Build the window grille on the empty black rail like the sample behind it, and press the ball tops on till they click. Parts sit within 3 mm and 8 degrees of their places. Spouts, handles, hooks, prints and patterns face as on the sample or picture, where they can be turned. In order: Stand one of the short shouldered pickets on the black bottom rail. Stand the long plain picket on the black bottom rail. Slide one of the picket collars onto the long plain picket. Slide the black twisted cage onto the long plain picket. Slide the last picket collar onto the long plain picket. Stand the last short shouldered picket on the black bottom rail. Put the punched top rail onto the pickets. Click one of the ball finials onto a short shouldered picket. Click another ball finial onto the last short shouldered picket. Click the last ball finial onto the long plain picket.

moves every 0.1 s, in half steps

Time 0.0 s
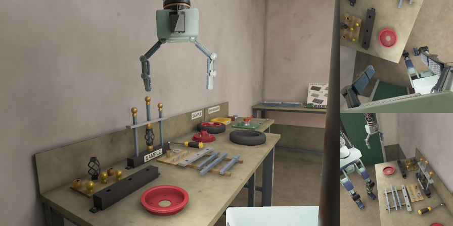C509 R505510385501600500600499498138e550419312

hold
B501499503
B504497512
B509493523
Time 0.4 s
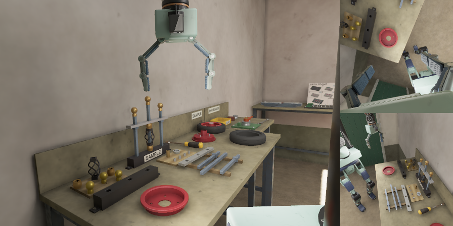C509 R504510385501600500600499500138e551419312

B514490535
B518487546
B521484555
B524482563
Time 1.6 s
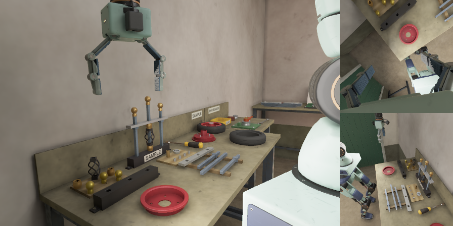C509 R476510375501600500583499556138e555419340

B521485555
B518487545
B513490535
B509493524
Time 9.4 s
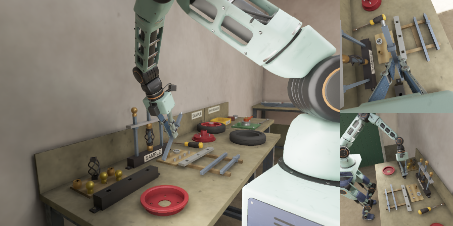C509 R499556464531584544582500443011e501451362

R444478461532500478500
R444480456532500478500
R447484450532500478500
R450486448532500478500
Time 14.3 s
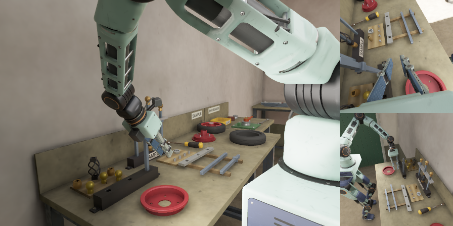C509 R495564432537576553582500443026e494460327

R565508539468502522500
R562510539468502522500
R562510542468500522500
R559508542470500520500
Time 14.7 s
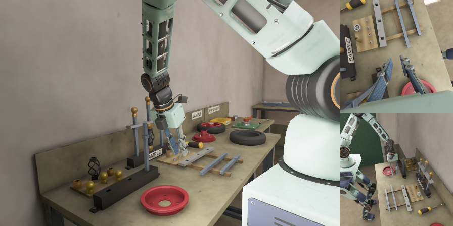C509 R509566441524592532582499442026e508442355

R560506543470500520500
R560508543471500522500
R562506545470500523500
R562506545470500523500
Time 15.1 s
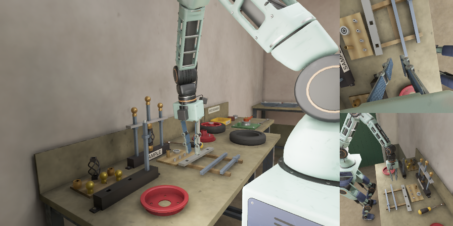C509 R522568450508599510582499442026e525437379

R562508545470500523500
R564510545470500520500
R564510545470500520500
R562514545471500522500
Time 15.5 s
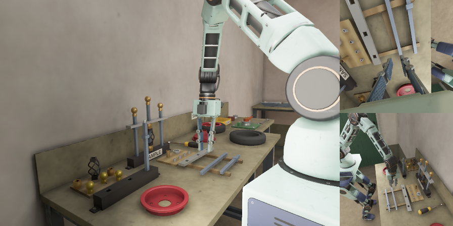C509 R535570460492599486582498442026e538445400

R559522542474500519500
R544530531480500514500
R524534516490500506500
R507526505497500503500
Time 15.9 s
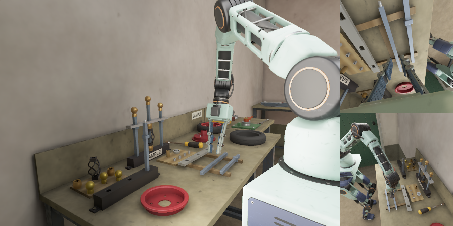C509 R544576466482594471582498443026e547457415

R501512502
hold
hold
R500500500
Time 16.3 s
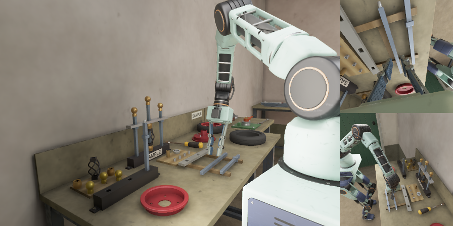C509 R545577467481594471582499443026e548458416

R500508500
R500520500
R500530500
R501536502
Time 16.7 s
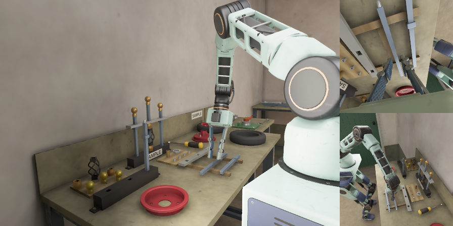C509 R545582467481594471582499443026e548460418

R501536502
R500530500
R499520498
hold
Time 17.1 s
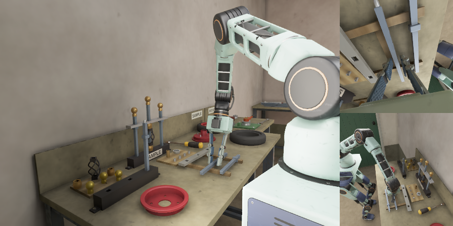C509 R545588466481594471582499443026e548464420

hold
R500500500500500500474
hold
hold
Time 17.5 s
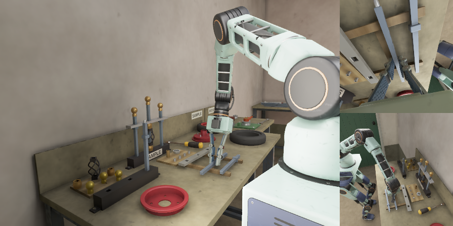C509 R545588466481594471582499443012e548464420

hold
hold
hold
hold
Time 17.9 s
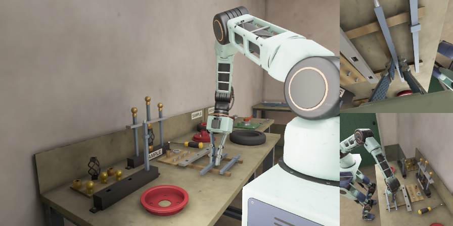C509 R545588466481594471582499443011e548464420

hold
R500480500
R497460497502500499500
R487438485510500494500
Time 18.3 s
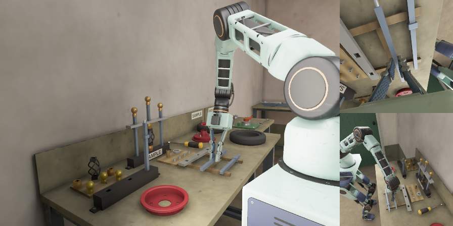C509 R544583466482595473582499442011e547461418

R476428468518500487500
R464428455524500482500
R457440447527500480500
R455446447529500478500
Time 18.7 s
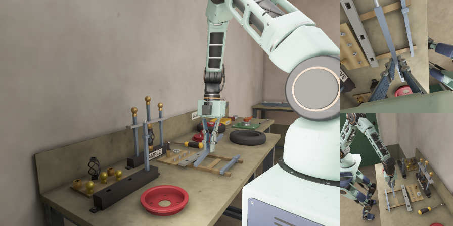C509 R536569456496600493582499442011e539442398

R450448448529500478500
R446454452529500478500e450462385
R438462455529500478500e445478389
R432468458529500478500e443492396
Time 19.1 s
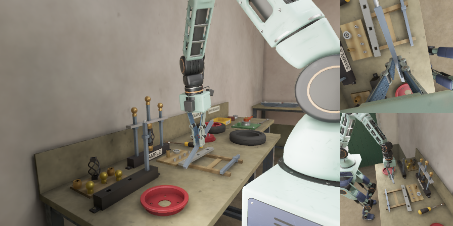C509 R524559446512598517582500442011e529432372

R431472462530500477500e438506396
R426476463530500477500
R425478464530500477500
R422480467530500477500
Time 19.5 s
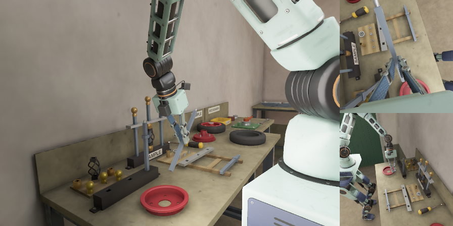C509 R508554438529588539582499442011e514436349

R419484469530500477500
R419486469532500478500
R419488469532500478500
R419488469532498478500
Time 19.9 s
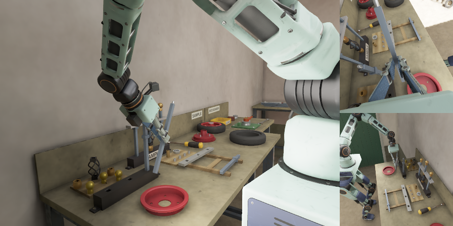C509 R490551432542570558581499442011e499453327

R416488472532498478500
R416488472532500478500
R419490472529500478500
R423492474527500480500
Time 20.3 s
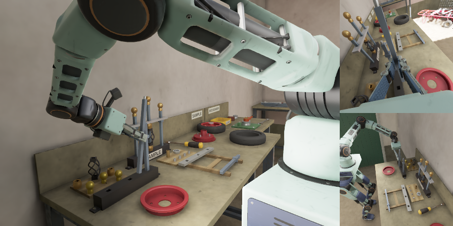C509 R472549425552547571581499442011e489476316

R432496476524498482500
R452508483518498487500
R472516489510500494500
R490512498
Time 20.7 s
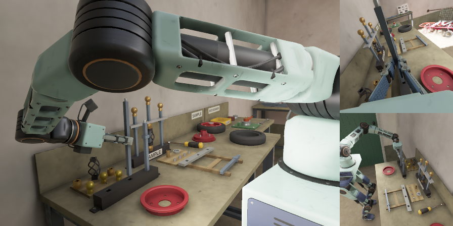C509 R462552422555534577581500442011e485491315

hold
R501498502500500500500
hold
R500500500
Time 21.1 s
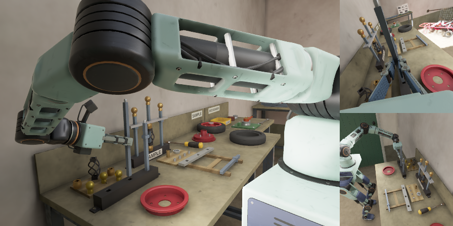C509 R462552422555534576581500442011e485492315

R500508500
R500516500
R500518500
R500518500
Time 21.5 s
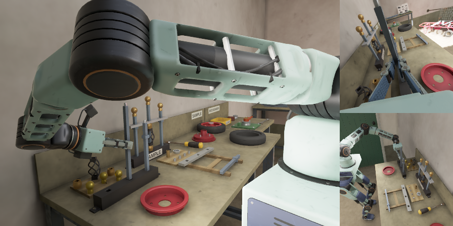C509 R462555422555534576581500442011e484494315

R500526500
R500534500
R500530500
R502522499
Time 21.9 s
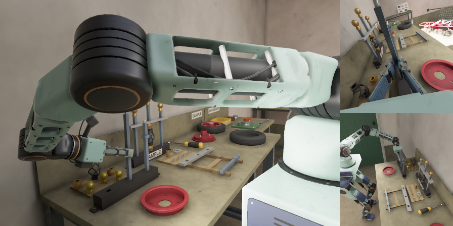C509 R462562422555534576581499442011e484498316

hold
R500502500
hold
hold
R500502500500500500518
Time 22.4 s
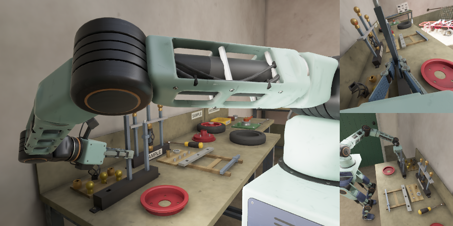C509 R462563422555534576581499442011e483499317

hold
hold
hold
hold
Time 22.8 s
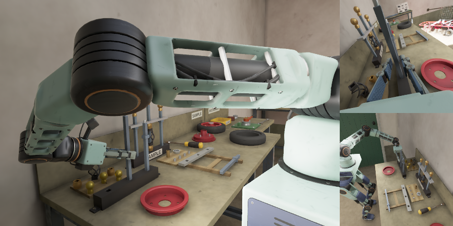C509 R462563422555534576581499442029e483499317

hold
R495496491
R485492479
R480478462498498501500
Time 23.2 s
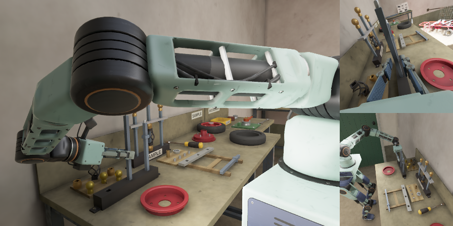C509 R461562420555534576581499442029e484499316

R485460445493494504500
R486452446484490509500
R481464469476486512500
R462488495472484513511
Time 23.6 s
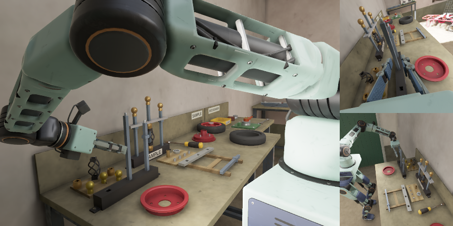C509 R457554410547545576586498448029e489484309

R435514513472484513500
R413532524472482513500
R404542529472482513500
R402544530472482513500
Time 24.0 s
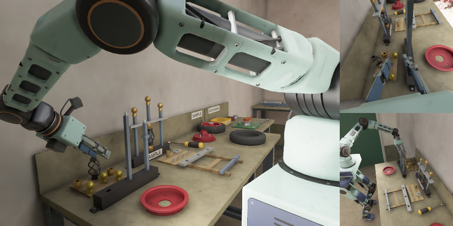C509 R440559414532565569592497460040e486479322

R404546532472484513500
R411548531476484512500
R421554528479486512500
R445552518485490510500
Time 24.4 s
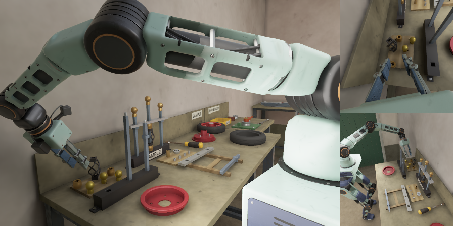C509 R421570420519579558595498470040e481486341

R472544511491494505500
R490532503
R496514501
R499504498
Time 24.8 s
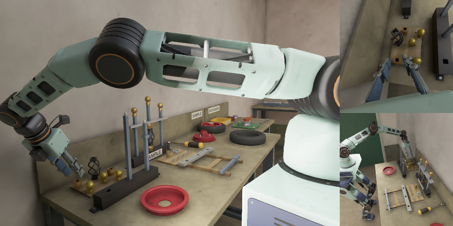C509 R417577421517582555596499473040e480491345

hold
hold
R502514506
R502528512
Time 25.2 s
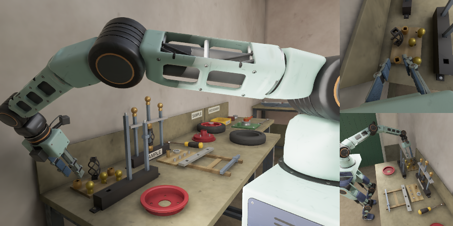C509 R417578422516582555596499473040e480491345

R504538515
R503538513
R505534512
R502526509
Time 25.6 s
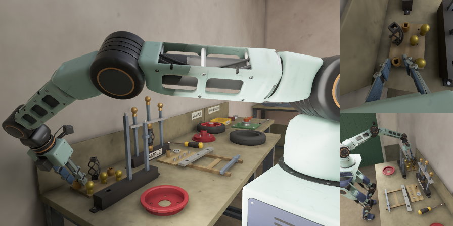C509 R418586425516582555596499473040e480496348

R501514504
hold
R500500500
R500500500500500500460
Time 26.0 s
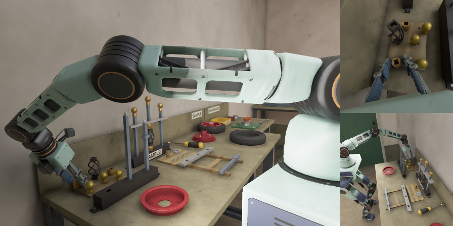C509 R418588425516582555596499473040e479497348

hold
hold
hold
hold
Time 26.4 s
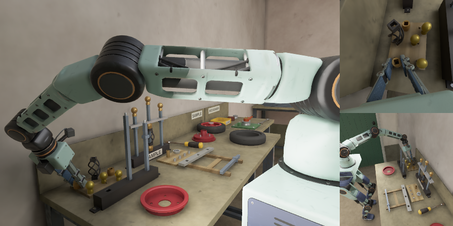C509 R418588425516582555596499473028e479497348

hold
hold
hold
R500480500
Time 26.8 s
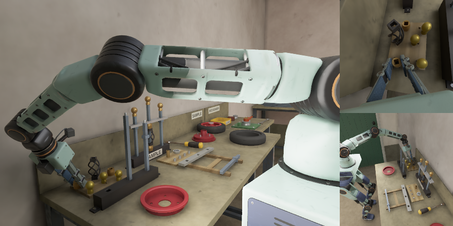C509 R418588425516582555596499473027e479497348

R500458500
R504436499
R513422497500502500500
R523412493500506500500
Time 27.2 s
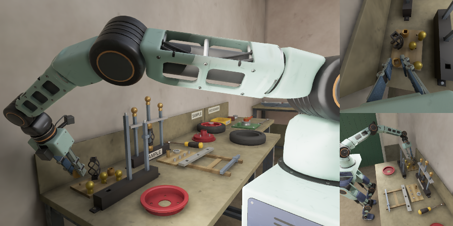C509 R419575425516582555596500473027e481488346

R535408489500510500500
R545406485500514497500e522438471
R554404483500516497500
R557406483499516498500
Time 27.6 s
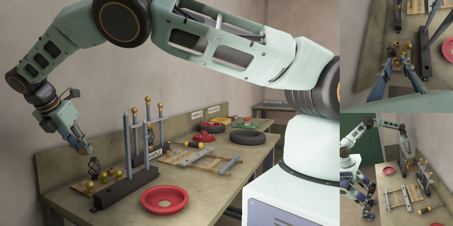C509 R428554422521582554593500464027e486472340

R558406485500516500500
R561408488502516499500
R563410491500516497500
R570414499500518497500
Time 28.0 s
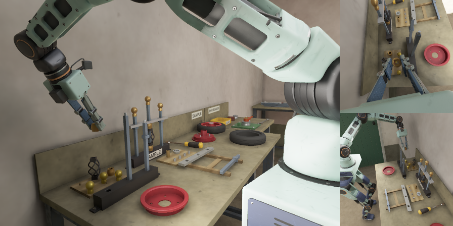C509 R441534419527582551589500454027e495458335

R576422506500518497500
R580436514500516500500
R576454519500514500500
R557480517500510497500
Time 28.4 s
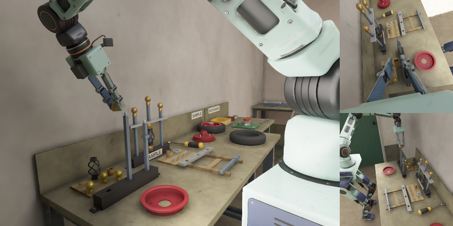C509 R458519422532582548583500444027e504446334

R533502511500506497500
R512508505
hold
R500500500
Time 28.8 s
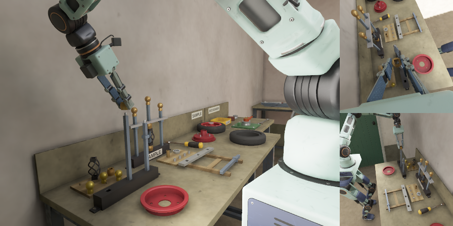C509 R463520423535581547581499442027e505445334

hold
hold
R500504500
R500508500500498500500
R500510500
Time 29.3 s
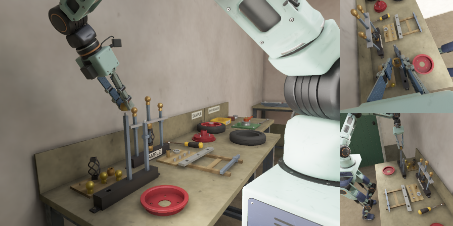C509 R463521424534581547582499442027e505445334

R499510498498498501500
R499510498
R500510500
R500510500
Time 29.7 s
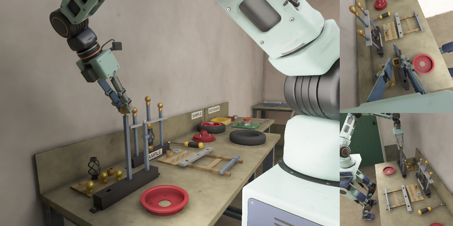C509 R463523423533582547582499443027e504446334

R500510500
R500510500
R500510500
R500510500
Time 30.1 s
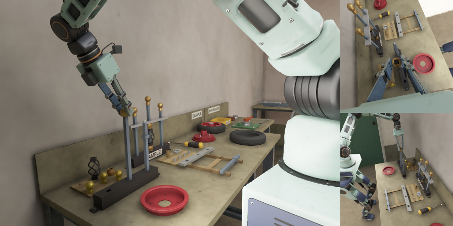C509 R463525423534582547582499443027e504446334

R500510500
R500506500
hold
hold
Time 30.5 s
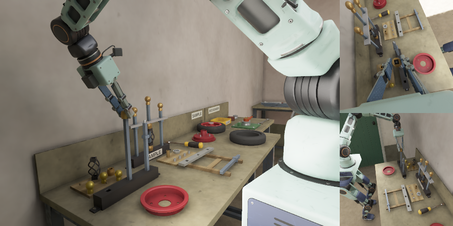C509 R463527423534582547582499443027e503447334

R500516500
R500534500
R502554499
R502566499
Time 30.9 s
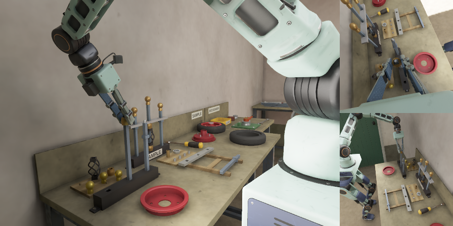C509 R463534423534582547582499443027e501449334

R500574500e474532491
R500578500e472536492
R499576498e476534497
R502574499e477534501
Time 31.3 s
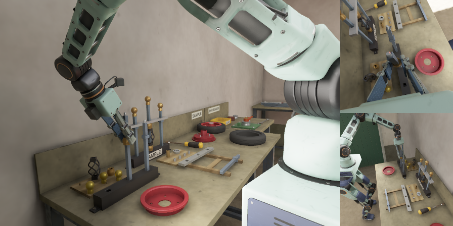C509 R463551423534582547582499443027e495457333

R502576499e477536501
R500578500e477538504
R500574500e477538507
R500570500e480536504
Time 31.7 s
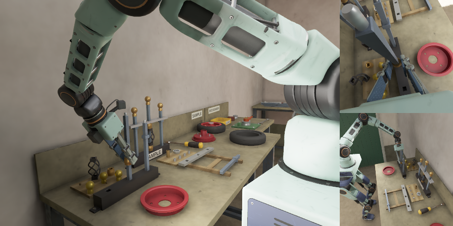C509 R463568423534582547582499443027e490465334

R500558500e483532504
R500542500e487526503
R500530500e493516504
R500518500e497508503
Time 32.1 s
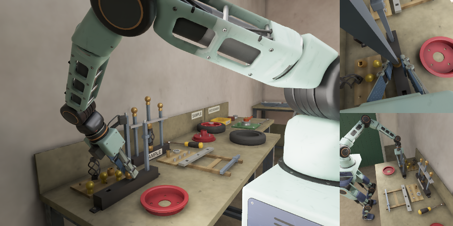C509 R464579423534582547582499443027e487471334

R500506500e498502501
hold
hold
hold
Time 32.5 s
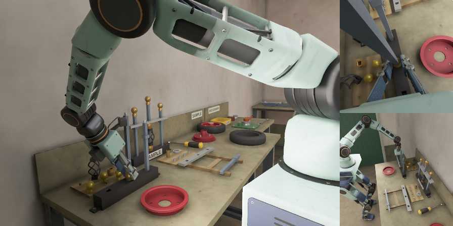C509 R464580423533582547582499443027e487472335

hold
hold
hold
R500500500500500500519
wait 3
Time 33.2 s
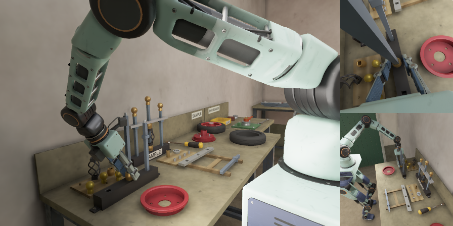C509 R464580423533582547582499443046e487472334

hold
hold
R495494494
R487484482
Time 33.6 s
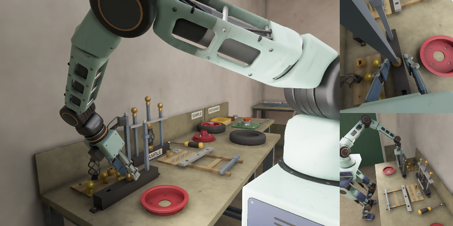C509 R463579422533582547582499443046e487472334

R471474469500496500500
R451466461502488499500
R435466463502478499494
R428474477500470500500
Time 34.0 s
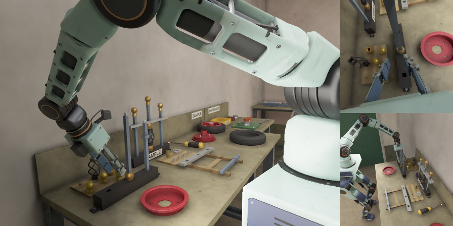C509 R451572415528581551588499453041e489469329

R429480497500464500500
R440482516500464500500
R450482534500462500500
R458482546500462500500
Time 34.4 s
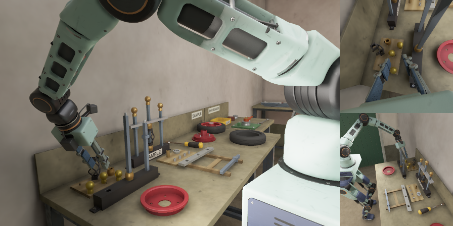C509 R439568419513582556598498480040e489467331

R463482555500464503500
R465480561500464503500
R471482561500464500500
R471482559500466500500
